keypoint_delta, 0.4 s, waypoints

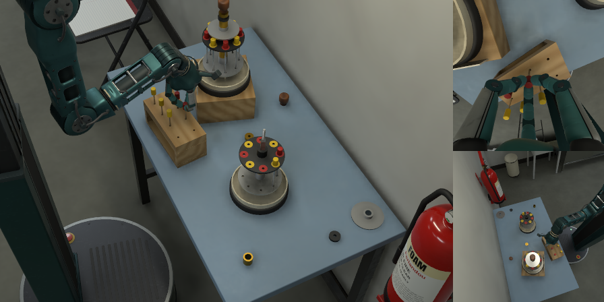R -104 1339 1223, 0 100 0, -54 0 -84, 9, tips 0 -12 152, 11 7 152, -10 6 152. Base. Camera 1503, 1 79 62, 100 -1 0

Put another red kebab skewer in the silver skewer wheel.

R500490500510500515491500485t500526482i466481471m533481471 B500500500
